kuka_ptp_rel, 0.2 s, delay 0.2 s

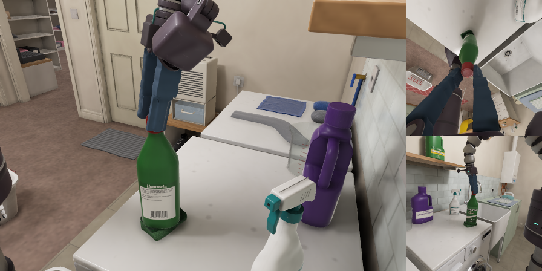R joints 37 16 -9 16 5 26 147, 491 -268 279, -24 -2 -97, 14 -99 -1, 34. Torso joints 385. Camera 399 -722 500, 34 81 -47, 93 -37 3

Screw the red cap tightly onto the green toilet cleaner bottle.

PTP_REL {A1 0.08, A2 0.07, A3 0.00, A4 -0.05, A5 0.03, A6 0.06, A7 0.96}
GRIP(0.0)
